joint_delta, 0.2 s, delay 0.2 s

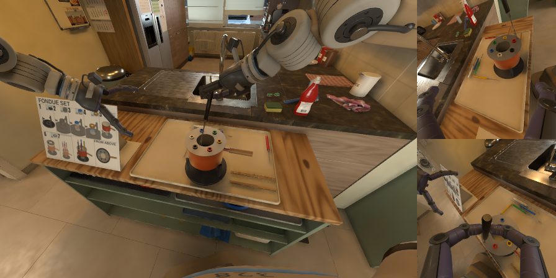R joints 128 38 -101 115 -52 -2 -111, 483 -113 379, 58 47 -66, 37 -88 -30, 8, tips 0 -13 129, 0 11 130. L joints 101 24 -85 48 -66 39 114, 565 124 318, 17 -76 -63, -93 9 -35, 126, tips 0 92 134, 0 -92 135. Torso joints 534. Base. Head -13 44. Camera 100 -20 588, 70 -17 -69, -23 -97 0

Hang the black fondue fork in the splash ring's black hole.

R511380494492490436404492t500506497i500490494 L500500501501500499500500i500500500 B500500500
